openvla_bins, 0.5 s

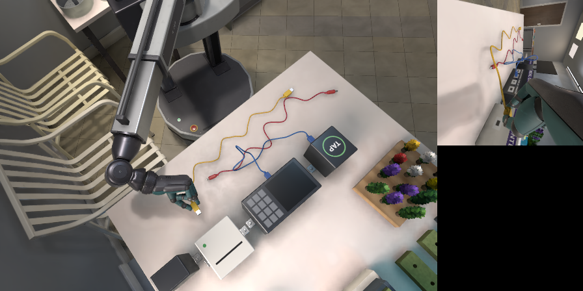R -79 174 824, 47 81 34, 84 -53 9, 0, tips 13 37 122, 16 63 122, 7 33 70, -8 29 64, -17 31 56. Base. Camera 906, -10 -33 -94

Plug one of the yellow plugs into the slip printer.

137 140 126 125 121 109 0 127 119 132 127 138 132 128 128 128 128 128 128 128 128 128 128 128 128
